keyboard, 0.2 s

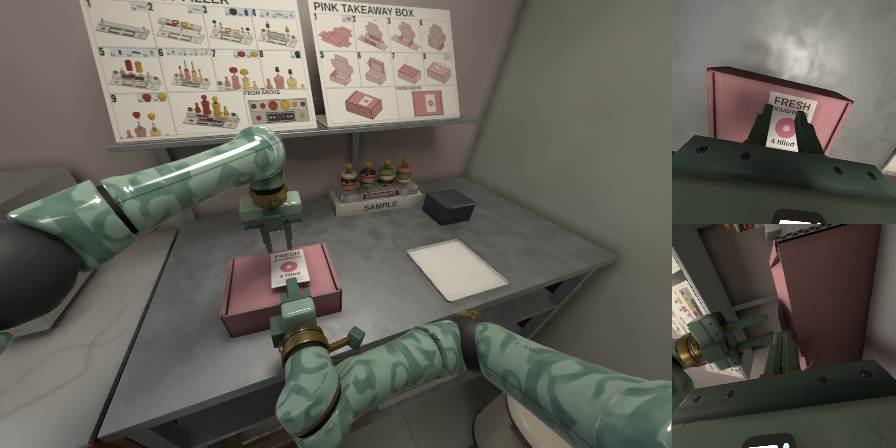R -87 354 293, -30 13 94, 2 99 -13, 0. L -127 325 383, -2 100 8, 97 0 26, 32. Base. Head -18 35. Camera 443, 0 57 82, 100 0 0

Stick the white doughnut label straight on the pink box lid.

L> d10 f21 w2
